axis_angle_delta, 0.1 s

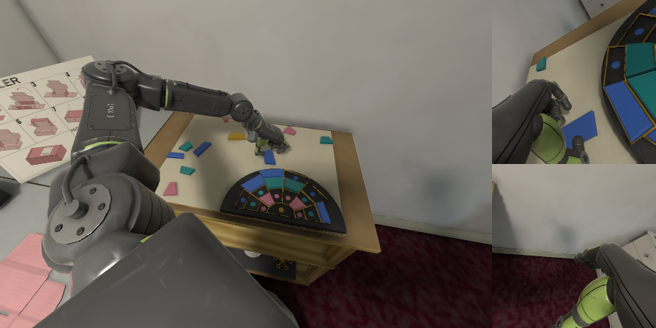R 520 -205 256, 0 0 -100, 100 0 0, 96, tips 15 -12 123, 21 106 124, 4 106 125, -13 107 122, -28 104 102. L 478 324 43, 0 0 -100, -81 59 0, 26, tips 16 -18 107, 16 -76 108, 6 -43 74, -10 -40 66, -21 -40 59. Base. Head 44 49. Camera 78 56 536, 47 46 -75, 70 -72 0

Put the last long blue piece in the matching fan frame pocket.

right position: 0.0 0.0 0.0; rotation: 0.50 -0.86 0.06 0.1
left position: 0.5 1.1 -1.3; rotation: 0.14 -0.15 -0.98 2.0; gripper: 2.6; thumb: 0.0 0.0 0.0; index: 0.0 0.0 0.0; middle: 0.0 0.0 0.0; little: -0.1 0.0 -0.1
base: 0.0 0.0 0.0
